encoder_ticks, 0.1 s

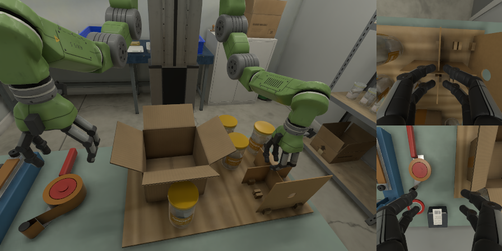R joints 15 18 44 55 109 160 5, 573 -327 1040, 0 0 -100, 0 100 0, 86, tips 18 -51 146, 18 51 147, -18 51 147, -18 -51 147. L joints 9 13 27 62 134 128 -53, 555 274 897, 0 0 -100, 100 2 0, 13, tips 18 15 146, 18 -15 147, -18 -15 147, -18 15 147. Torso joints 805. Base. Camera 896 -130 1365, -76 19 -62, 18 98 7
2215,2255,2553,2669,3293,3866,2103,86,18,-51,146,18,51,147,-18,51,147,-18,-51,147,2153,2195,2352,2758,3578,3500,1442,13,18,15,146,18,-15,147,-18,-15,147,-18,15,147,805,0,0,2048

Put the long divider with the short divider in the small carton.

2215,2255,2553,2669,3294,3866,2103,86,18,-51,146,18,51,147,-18,51,147,-18,-51,147,2153,2205,2318,2748,3612,3446,1464,13,18,15,146,18,-15,147,-18,-15,147,-18,15,146,805,0,0,2048
